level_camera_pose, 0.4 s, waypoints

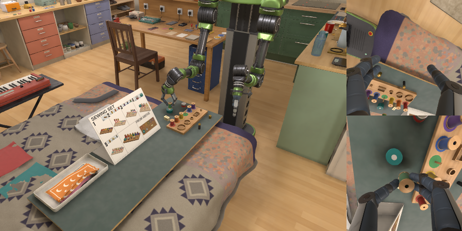R -35 947 1530, 9 99 -5, 94 -10 -31, 19, tips 0 -17 143, 12 19 146, -12 19 146. L 373 865 1332, -1 100 -1, -25 -1 -97, 100, tips 0 59 146, 12 -58 146, -12 -58 146. Base. Camera 1042, -1 56 83, 100 1 0
R491737633509599495594490469019t500500500i500500500m500500500 L593716583499600499475499403100t500500500i500500500m500500500 B500500500

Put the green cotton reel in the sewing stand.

R508737631510599495594489469004t500519492i500482493m500482493 Li500500501m500500501
